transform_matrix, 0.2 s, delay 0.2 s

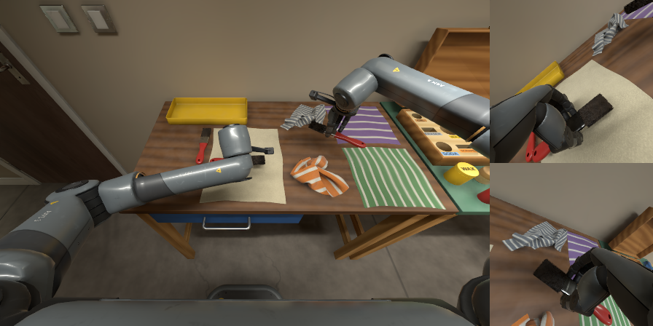R 630 -303 964, -7 2 -100, 83 -55 -7, 30, tips 16 22 123, 26 69 124, 6 70 125, -14 65 121. L 549 9 900, 0 0 -100, -100 -1 0, 30, tips 17 -22 123, 25 -68 125, 6 -69 125, -14 -63 121. Base. Head 0 52. Camera 126 -1 1416, 62 0 -79, 0 -100 0
right matrix: 0.550 0.832 -0.069 0.630 0.835 -0.550 0.017 -0.303 -0.023 -0.067 -0.997 0.964; gripper: 0.030; thumb: 0.016 0.022 0.123; index: 0.026 0.069 0.124; middle: 0.006 0.070 0.125; ring: -0.014 0.065 0.121
left matrix: 0.009 -1.000 -0.002 0.549 -1.000 -0.009 0.001 0.009 -0.001 0.002 -1.000 0.900; gripper: 0.030; thumb: 0.017 -0.022 0.123; index: 0.025 -0.068 0.125; middle: 0.006 -0.069 0.125; ring: -0.014 -0.063 0.121
base: 0.000 0.000 0.000
head: 0.002 0.907

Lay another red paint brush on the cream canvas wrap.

right matrix: 0.321 0.942 -0.101 0.616 0.947 -0.322 0.014 -0.289 -0.019 -0.100 -0.995 0.966; gripper: 0.015; thumb: 0.018 0.037 0.120; index: 0.025 0.060 0.122; middle: 0.006 0.065 0.123
left matrix: 0.009 -1.000 0.000 0.551 -1.000 -0.009 -0.001 -0.017 0.001 0.000 -1.000 0.887; gripper: 0.016; thumb: 0.018 -0.038 0.120; index: 0.024 -0.059 0.123; middle: 0.006 -0.064 0.123; ring: -0.014 -0.062 0.120
head: 0.004 0.906
